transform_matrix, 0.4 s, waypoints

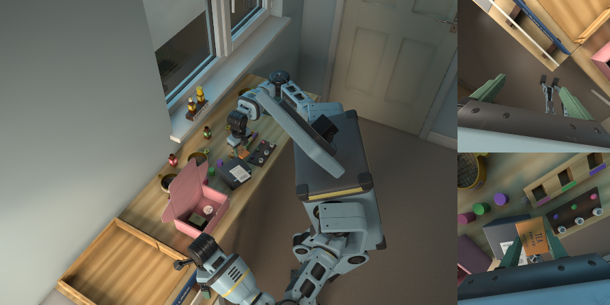R 383 -310 982, -3 -3 -100, -70 -72 4, 49. L 459 384 1114, 0 0 -100, 0 -100 0, 110. Base. Camera 291 927 2362, 8 -66 -75, -100 -6 -6
right matrix: 0.718 -0.695 -0.033 0.383 -0.696 -0.718 -0.030 -0.310 -0.003 0.045 -0.999 0.982; gripper: 0.049
left matrix: 1.000 -0.001 0.001 0.459 -0.001 -1.000 0.000 0.384 0.001 0.000 -1.000 1.114; gripper: 0.110
base: 0.000 0.000 0.000

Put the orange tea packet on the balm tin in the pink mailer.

right matrix: 0.809 -0.588 -0.022 0.450 -0.588 -0.808 -0.022 -0.174 -0.005 0.031 -1.000 0.986; gripper: 0.047
left matrix: 1.000 -0.001 0.001 0.459 -0.001 -1.000 -0.001 0.384 0.001 0.001 -1.000 1.114
